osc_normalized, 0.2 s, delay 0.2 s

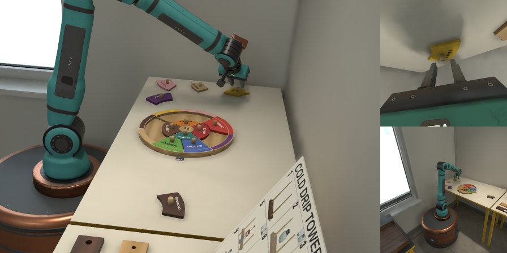R 550 475 49, -4 66 -75, -100 -6 0, 34. Base. Camera 1132 -1115 687, -39 80 -45, 88 46 6

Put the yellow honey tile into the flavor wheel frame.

[-0.005, 0.014, -0.020, 0.000, 0.000, 0.000, 0.39, 0.000, 0.000, 0.000]
